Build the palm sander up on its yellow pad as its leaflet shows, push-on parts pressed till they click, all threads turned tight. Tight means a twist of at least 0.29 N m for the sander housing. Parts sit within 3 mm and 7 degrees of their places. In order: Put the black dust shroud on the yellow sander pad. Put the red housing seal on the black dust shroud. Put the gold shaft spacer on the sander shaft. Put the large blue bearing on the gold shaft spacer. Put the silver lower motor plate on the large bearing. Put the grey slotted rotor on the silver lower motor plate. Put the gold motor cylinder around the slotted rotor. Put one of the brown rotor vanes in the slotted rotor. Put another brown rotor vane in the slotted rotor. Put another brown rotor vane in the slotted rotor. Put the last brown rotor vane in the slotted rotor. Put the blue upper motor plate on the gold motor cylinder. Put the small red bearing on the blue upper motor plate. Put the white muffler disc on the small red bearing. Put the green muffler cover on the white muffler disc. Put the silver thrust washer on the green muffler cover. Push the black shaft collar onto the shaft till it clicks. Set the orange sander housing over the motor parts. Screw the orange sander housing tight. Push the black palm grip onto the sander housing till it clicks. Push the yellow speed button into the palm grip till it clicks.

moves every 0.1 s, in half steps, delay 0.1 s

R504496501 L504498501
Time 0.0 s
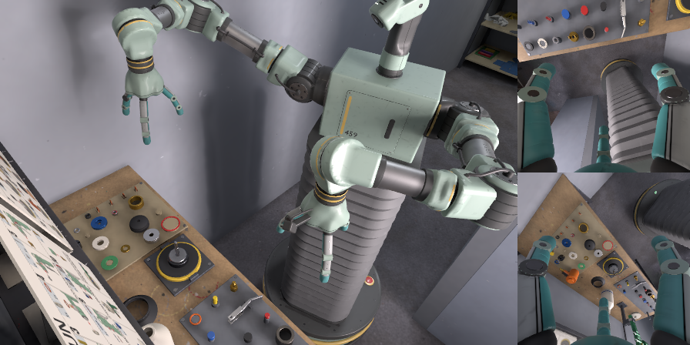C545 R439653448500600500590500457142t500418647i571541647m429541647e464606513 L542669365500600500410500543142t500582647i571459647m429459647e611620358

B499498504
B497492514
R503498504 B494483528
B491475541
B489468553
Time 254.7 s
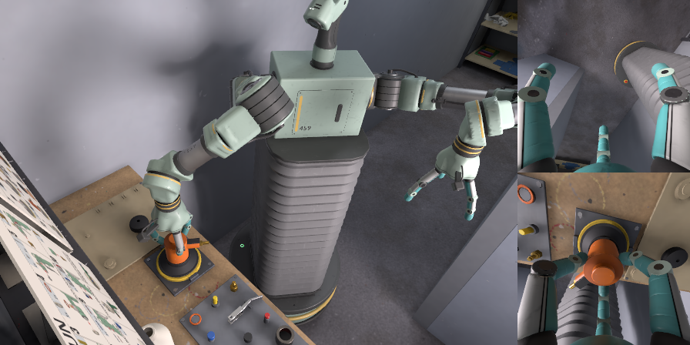C545 R457712394500600500454500589053t500466646i529517646m469518646e511608404 L626673408500600500401500487142t500582647i571459647m429459647e682630447

R499498504500588500500m525484489
R498498502500622500500
R498498502500636500500
R500498502500640500500e539558480
R500496502500642500500
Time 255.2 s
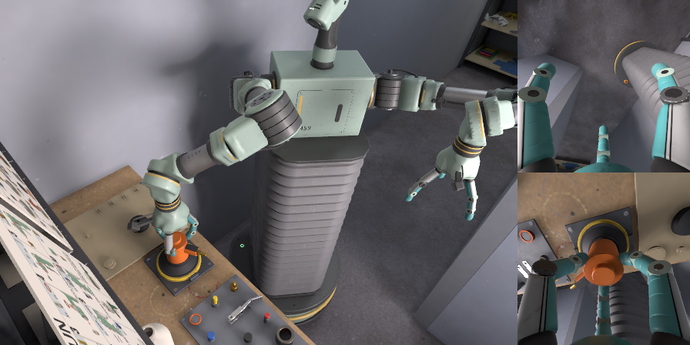C545 R457712394500600500519500598052t500466646i529517646m470519646e517617401 L626673408500600500401500487142t500582647i571459647m429459647e682630447

R500496502498644500500
R498498502500644500500
R500496502500644500500m524483489
R498496500500642500500e522556490
R498496500500642500500
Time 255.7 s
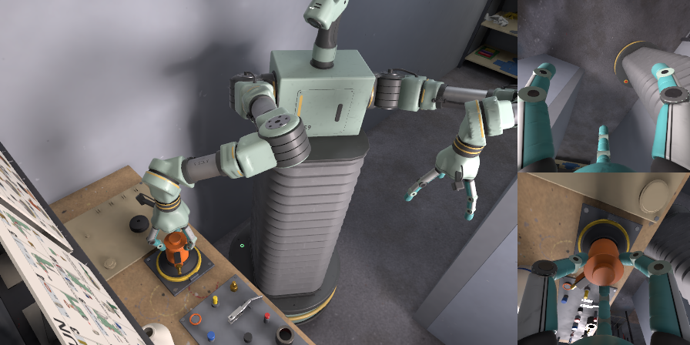C545 R458712394500600500593500536052t500466646i529517646m470519646e523629398 L626673408500600500401500487142t500582647i571459647m429459647e682630447

R498496500498644500500
R498496500498644500500
R498496500498644500500e511556494
R498496500500642500500
R498496500500644500500
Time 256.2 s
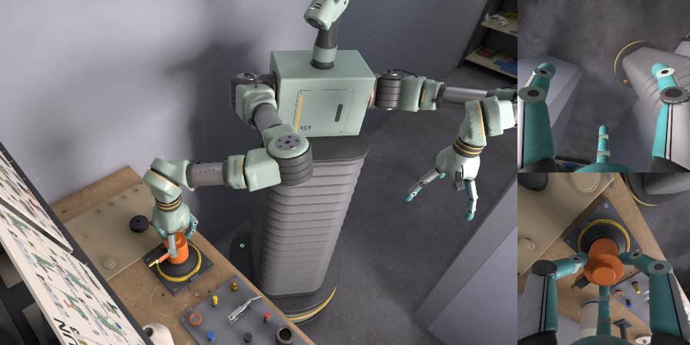C545 R458712394500600500581500441052t500466646i529516646m470518646e526640397 L626673408500600500401500487142t500582647i571459647m429459647e682630447

R496496501500644500500m523482489
R496496501498640500500e504554497
R496496501498626500500
R496496501498608500500
R496496501498588500500
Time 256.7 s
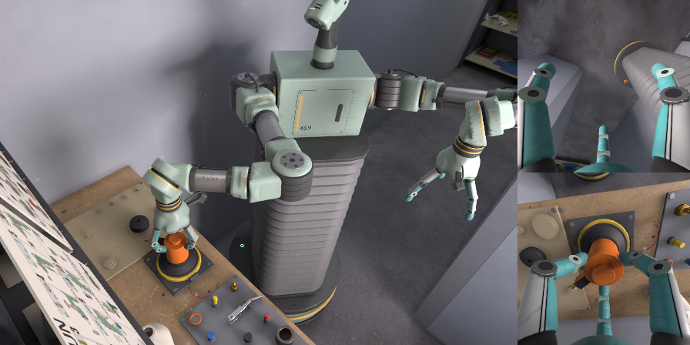C545 R458712394500600500498500400052t500466646i529516646m470518646e528651396 L626673408500600500401500487142t500582647i571459647m429459647e682630447

R496496501500574500500
R496496503500560500500
R496496503500550500500
R496496503498540500500t500521493i475489489m522481489
R496496503498530500500
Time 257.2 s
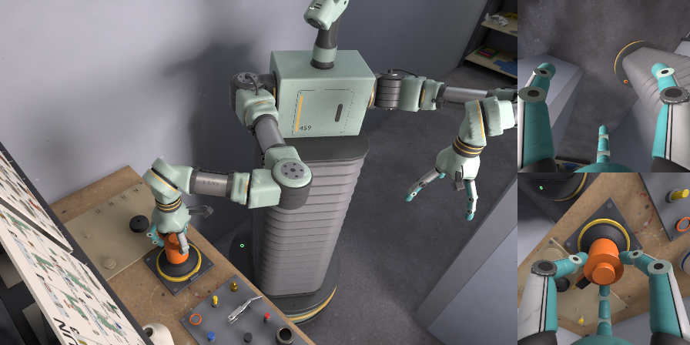C545 R458712394500600500453500412052t500466646i530515646m471519646e527656396 L626673408500600500401500487142t500582647i571459647m429459647e682630447

R496496503498520500500i473491489m521480489
hold
R498496502500506500500
Ri472492489m520479489
hold
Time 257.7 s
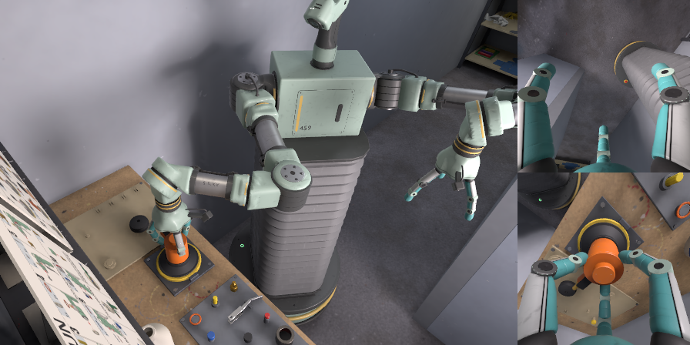C545 R458712394500600500445500417052t500466647i531515646m471519646e527657396 L626673408500600500401500487142t500582647i571459647m429459647e682630447

hold
Rt500511497i486495496m511490496
Rt500499500i500499500m501500500
Rt500498500i501501500m499501500
Rt500497500i502501500m497501500
Rt500497500i502502500m496501500
R498498502t500493500i506505500m493503500
Ri505506500m494502500
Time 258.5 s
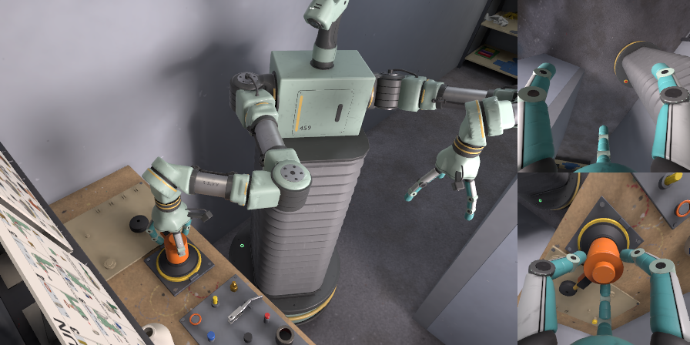C545 R458711394500600500443500418060t500461647i534516647m468521647e527657396 L626673408500600500401500487142t500582647i571459647m429459647e682630447

Rm495501500
Ri501503500
hold
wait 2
R498484502
R495468505t500498500i502501500m497501500e497466496
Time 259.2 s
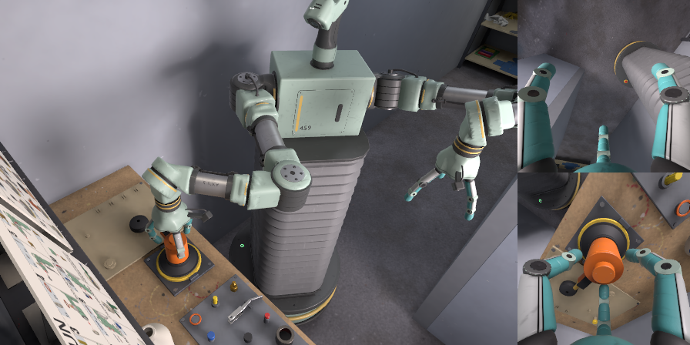C545 R458711394500600500443500418071t500456647i538522647m463522647e527657396 L626673408500600500401500487142t500582647i571459647m429459647e682630447

R481442518
R464428535500498500500
R438444559500492500500i501501500m499500500
R417472577500486500500
R405502589500482498500
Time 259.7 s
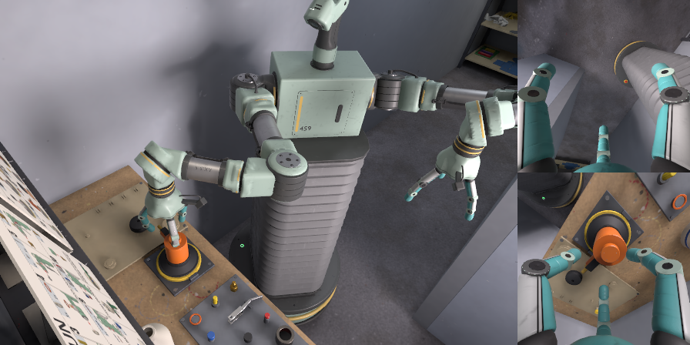C545 R451701400499600499445499416075t500454647i540523647m460523647e518644394 L626673408500600500401500487142t500582647i571459647m429459647e682630447

R400518593500482500500
R400530595500482500500
R402538592500482500500
R414558582500484500500e389530503
R428576571e405552506
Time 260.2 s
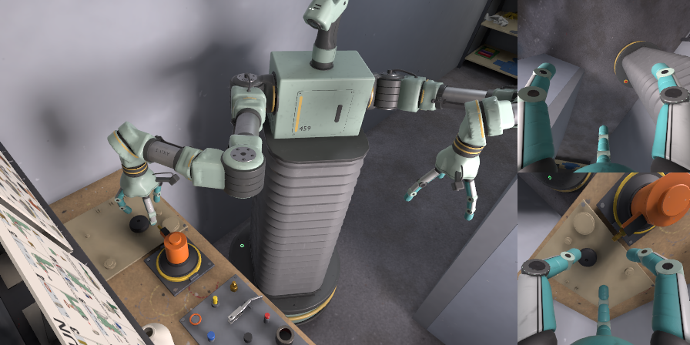C545 R431706418500600499456500410076t500454647i540523647m460523647e493644393 L626673408500600500401500487142t500582647i571459647m429459647e682630447

R451582550500494502500e436566504
R469576530
R487558515
R495538507
R499520504
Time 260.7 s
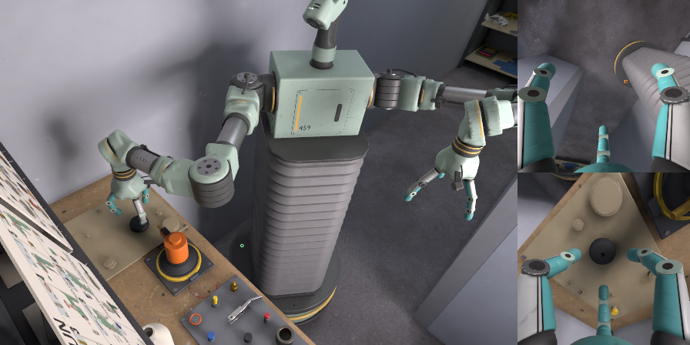C545 R423721425500600500460500408076t500454647i540523647m460523647e484655394 L626673408500600500401500487142t500582647i571459647m429459647e682630447

R500510502
hold
hold
hold
hold
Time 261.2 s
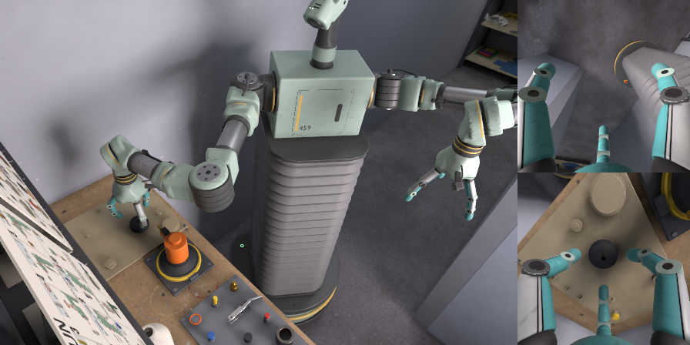C545 R423724425500600499460499408076t500454647i540523647m460523647e484657394 L626673408500600500401500487142t500582647i571459647m429459647e682630447

hold
hold
R503496504
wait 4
R500510502
R499524504
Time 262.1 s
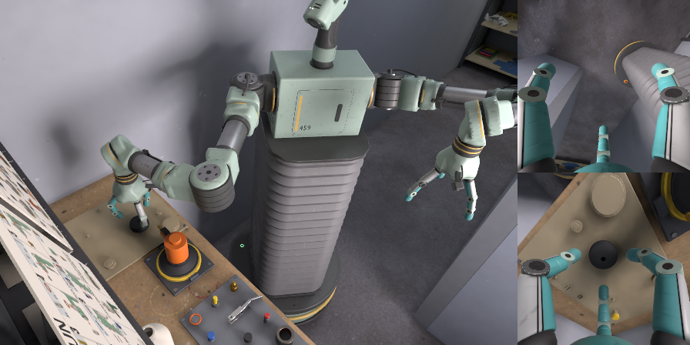C545 R423723426500600499460499408076t500454647i540523647m460523647e484657394 L626673408500600500401500487142t500582647i571459647m429459647e682630447

R499542504
R499550504
R500546502
R500536502
R500520502500500500500
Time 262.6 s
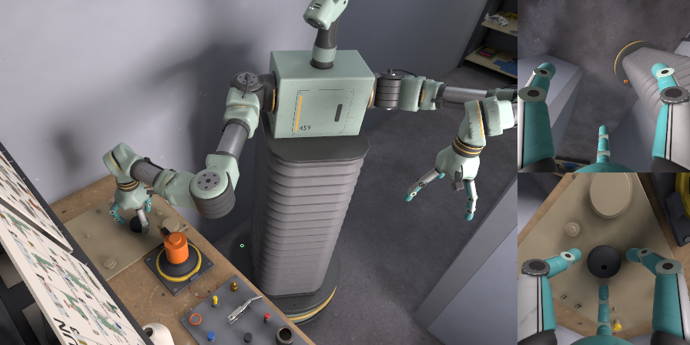C545 R423732426500600500460499408076t500454647i540523647m460523647e484665395 L626673408500600500401500487142t500582647i571459647m429459647e682630447

hold
hold
Rt500504500i496498500m504498500
Rt500512500i490494500m510494500
Rt500512500i490494500m510494500
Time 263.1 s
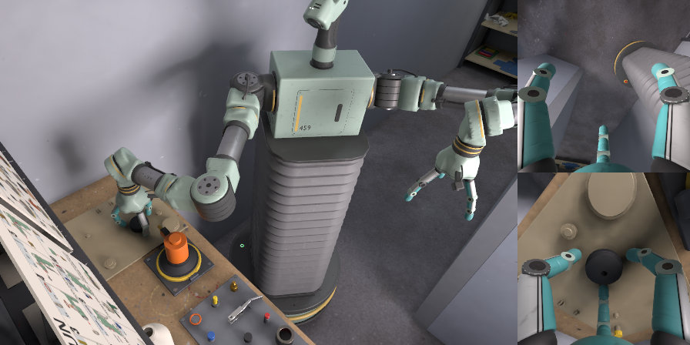C545 R423734426500600500460500408068t500458647i537521647m463521647e484667395 L626673408500600500401500487142t500582647i571459647m429459647e682630447

Rt500512500i490494500m511494500
Rt500504499i496498499m504498499
Rt500516494i481489492m519489492
Rt500528487i466480481m533481481
Rt500534483i460476474m540477474
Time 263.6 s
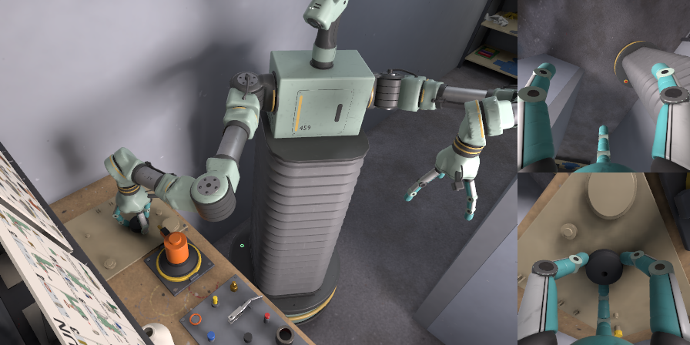C545 R423734426500600500460500408051t500467646i530518646m471517646e484667395 L626673408500600500401500487142t500582647i571459647m429459647e682630447

hold
Rt500532484m538477476
hold
Rt500531485
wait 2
R500482502
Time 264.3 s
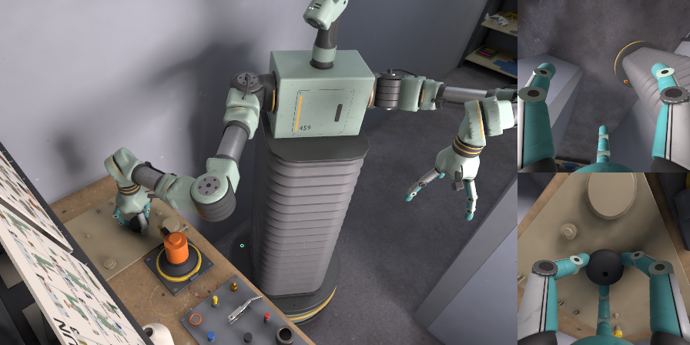C545 R423734426500600500460500408050t500468646i529518646m472517645e484667395 L626673408500600500401500487142t500582647i571459647m429459647e682630447

R500464502
R500430502
R504400499
R516380489e523394492 Le497500496
R534376473e546390493
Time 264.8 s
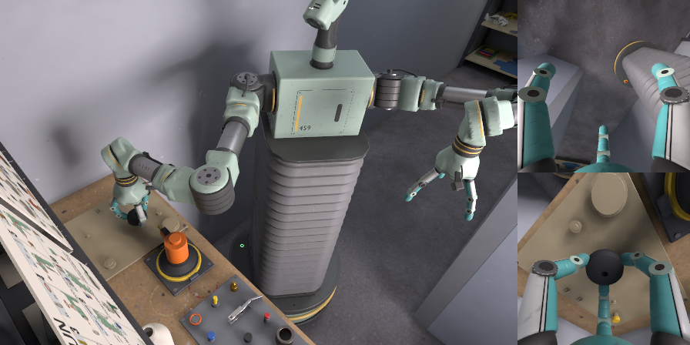C545 R423720425500600500460499408050t500468646i529518646m472517645e485654394 L626673408500600500401500487142t500582647i571459647m429459647e682630447

R556392453
R577414434
R591438421i462474475m538478477
R600456414
R603464409
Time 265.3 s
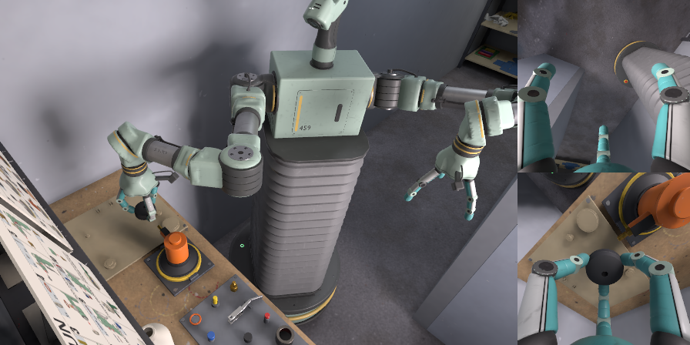C545 R438704412499600500460500408050t500468646i529518646m472517645e505642393 L626673408500600500401500487142t500582647i571459647m429459647e682630447

R601470409
R596476416
R584486427
R558502450
R530516474e530520507
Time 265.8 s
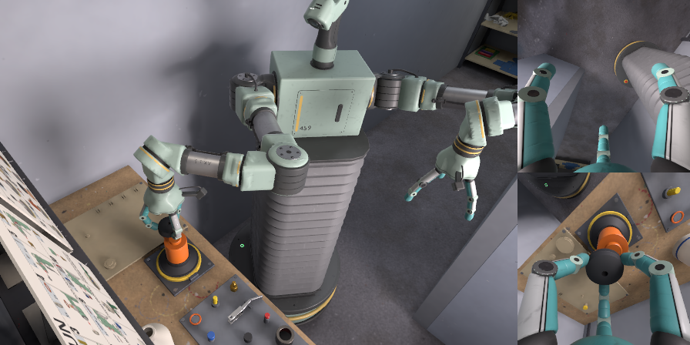C545 R457700396499600500460500408050t500468646i530518646m473517645e526644396 L626673408500600500401500487142t500582647i571459647m429459647e682630447

R509518492i462473474m537479477
hold
hold
hold
hold
hold
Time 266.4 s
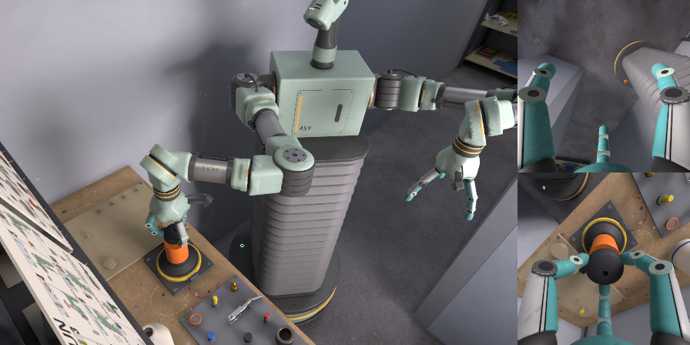C545 R458702394500600500460500408050t500468646i530517646m473517645e528645397 L626673408500600500401500487142t500582647i571459647m429459647e682630447

Ri462474475m535478478
hold
R496498501
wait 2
R498498502
hold
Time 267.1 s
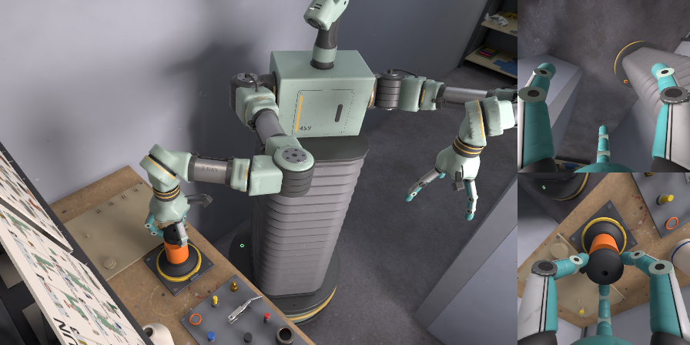C545 R458702394500600500460500408050t500468646i530517646m473517645e527645396 L626673408500600500401500487142t500582647i571459647m429459647e682630447

hold
R498506502
R497514505
R497522505
R497522505
R498516502
hold
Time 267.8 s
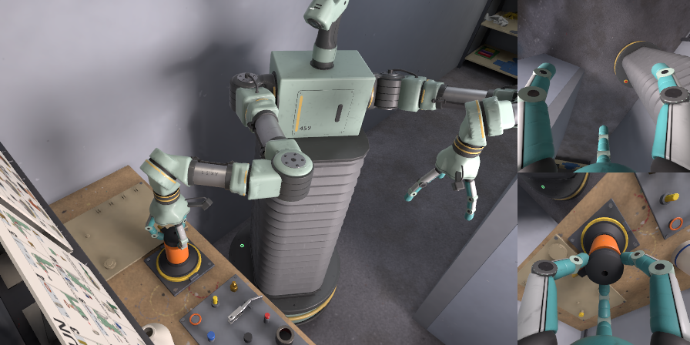C545 R458706394500600500460500408050t500468646i530517646m473517645e527649396 L626673408500600500401500487142t500582647i571459647m429459647e682630447

hold
hold
hold
R498508502
R498516502m534478479
R498522502
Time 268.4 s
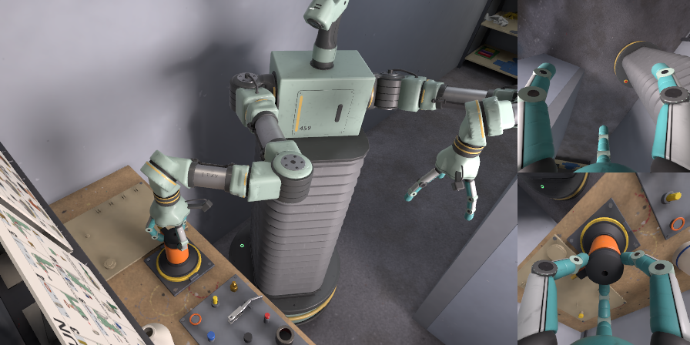C545 R457708394500600500460500408050t500468646i530517646m473517645e527650396 L626673408500600500401500487142t500582647i571459647m429459647e682630447

R500524502
R500524502
Ri460477475m537478476
hold
hold
R498512502
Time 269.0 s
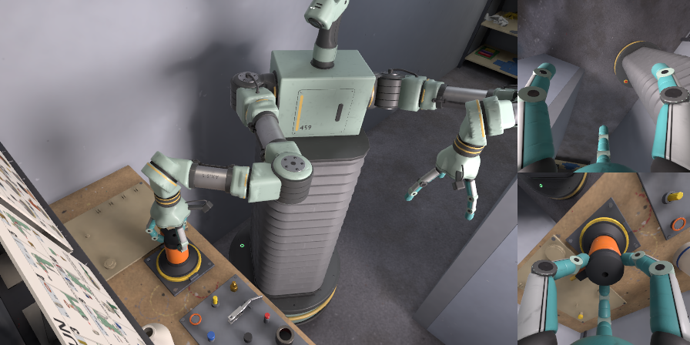C545 R458708394499600499460499408050t500468645i529519645m473517645e527651396 L626673408500600500401500487142t500582647i571459647m429459647e682630447

R498504502
R498498502
R498492502
R500490502
R500490502
hold
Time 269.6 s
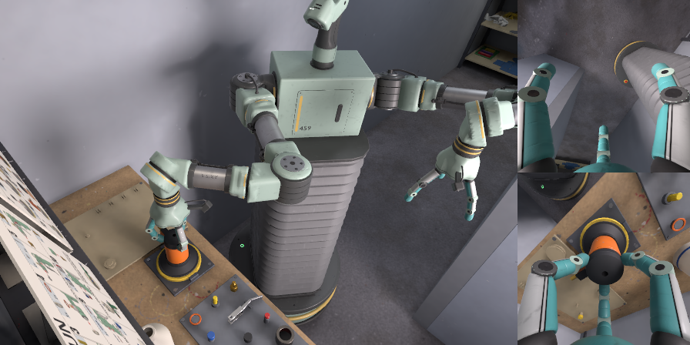C545 R457708394500600500460500408050t500468645i529519646m473517645e527650396 L626673408500600500401500487142t500582647i571459647m429459647e682630447

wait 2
R500492502
R500494502t500525490i469481484m529482484
R500496502t500509498i488493497m511494497
Rt500499500i501500500m499500500
Rt500498500i501501500m499501500
Rt500497500i502501500m498501500
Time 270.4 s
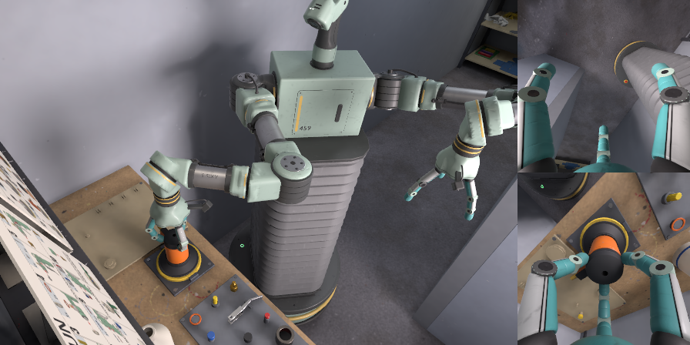C545 R458707394500600500460499408055t500466646i531520646m470518646e527650396 L626673408500600500401500487142t500582647i571459647m429459647e682630447

Rt500497500i503502500m498501500
Rt500497500m498501500
Ri501501500
Ri501500500m498501500
Rt500498500m497501500
hold
Ri501500500
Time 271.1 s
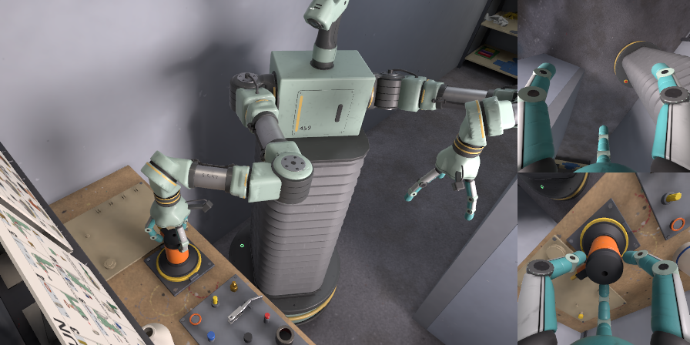C545 R458707394500600500460500408063t500460646i534521646m466520646e527650396 L626673408500600500401500487142t500582647i571459647m429459647e682630447

hold
Rt500499500m499500500
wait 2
Rt500497501i502501501m498501501
Rt500488504i511506503m489506503
Rt500474504i524513503m477514503
Rt500468501i531517500m469518500
Rt500472497i527515497m473515497
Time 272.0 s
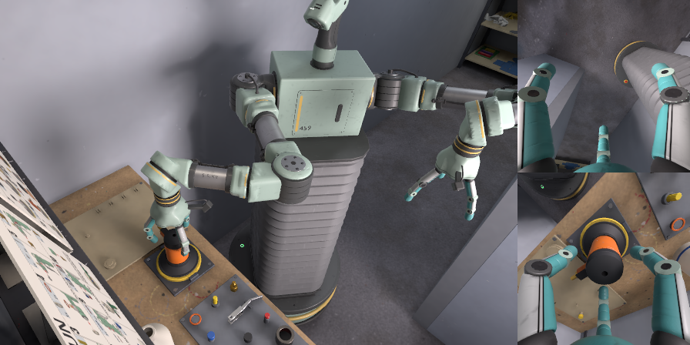C545 R458707394500600500460500408111t500436650i555532650m445532650e527650396 L626673408500600500401500487142t500582647i571459647m429459647e682630447

Rt500482497
Rt500490497i507504498m493504498
hold
Rt500499500
R498490502t500513500i492496500m508496500
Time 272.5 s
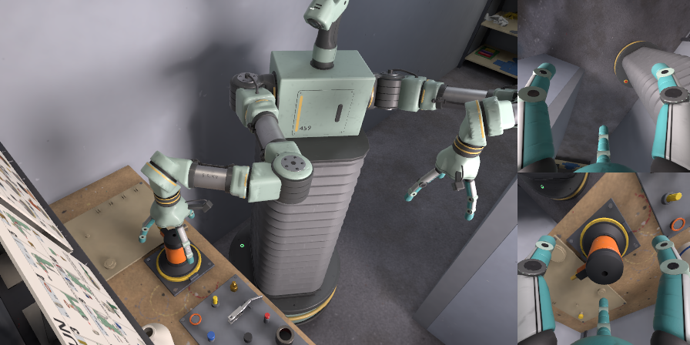C545 R458707394500600500460500408142t500417646i571541647m429541647e527650396 L626673408500600500401500487142t500582647i571459647m429459647e682630447

R496474503i489494500m511494500
R485454505
R467438508t500507499i491495499m509495499
R446442514498494502500t500506500i491494500m509495500e450444493
R428464518497484505500t500505500i490494500m510494500e441460491
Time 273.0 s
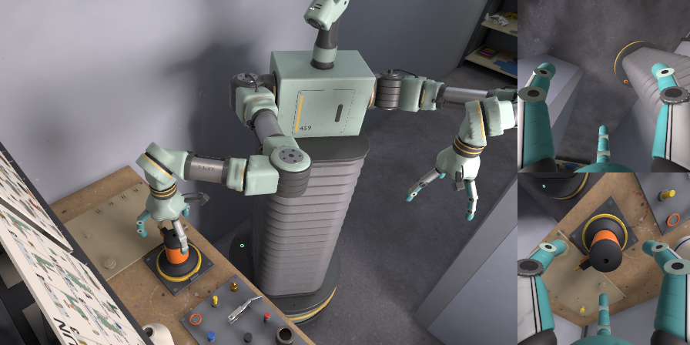C545 R454699395499600499460499408115t500434647i556533647m444533647e523643396 L626673408500600500401500487142t500582647i571459647m429459647e682630447

R410494521497474507500t500506500i490494500m510494500e426486488
R390520523496470509500t500506500i490494500m510494500e408510485
R377536526496470511500t500507500i490494500m510494500e391526486
R367544530496470511500t500508500i490494499m510494499e386528491
R365546530496470511500t500508500i490494495m510494495e379536497
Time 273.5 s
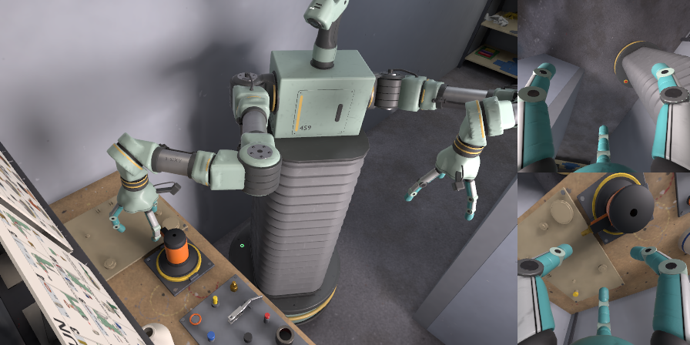C545 R432702399494600496479495402086t500444647i542524647m458524647e504642393 L626673408500600500401500487142t500582647i571459647m429459647e682629447

R365546530494470511500t500509500i490494491m510494491e379534505
R365542530494470511500t500508500i488493487m512493487
R365546530494470511500t500511495i490494490m510494490
R365544530494470511500t500512491i490495494m510495494
R365544530494470511500t500512489i497498498m503499498
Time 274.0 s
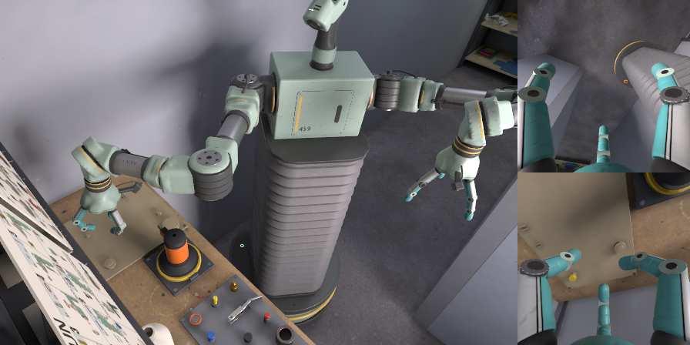C545 R404712404489599491501491400050t500459642i525515633m475515633e478649395 L626673408500600500401500487142t500582647i571459647m429459647e682630447

R368544532494472511500t500513490i495497500m505497500
R368542532494472511500t500510494i497498500m503498500
R379540527496474511500t500508497
R399532524496478509500t500505499
R426522516495484507500t500495502i496498498m504498498
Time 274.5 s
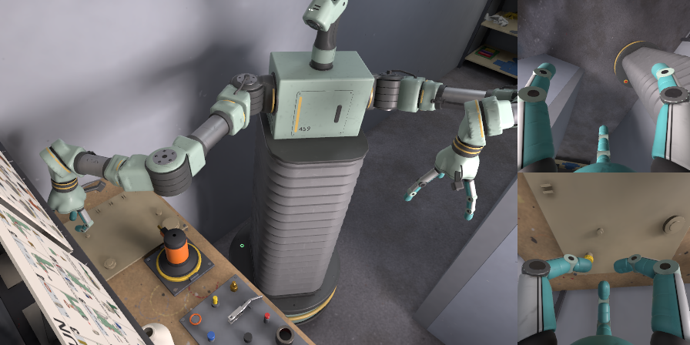C545 R378721409485598486520489403033t500474633i521512633m479512633e455656405 L625673408500600500401500487142t500582647i571459647m429459647e682630447

R453514511497488507500t500502499i488493493m512493493
R475506507t500502499i501500500m499500500
R487502505
Rt500502500i507504504m493504504
hold
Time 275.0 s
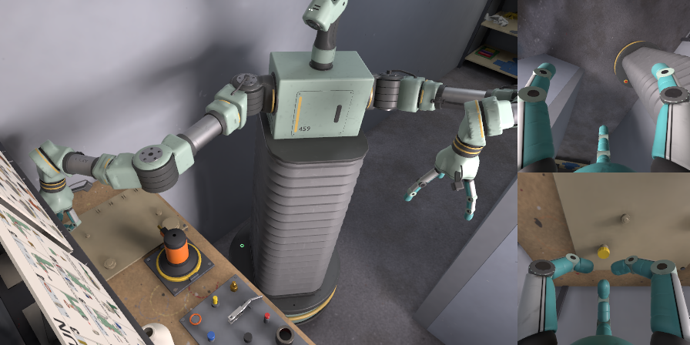C545 R371723410483597484526489404031t500476632i520511632m480511632e450659409 L626673408500600500401500487142t500582647i571459647m429459647e682630447

hold
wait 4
R505494503
hold
R505494503
hold
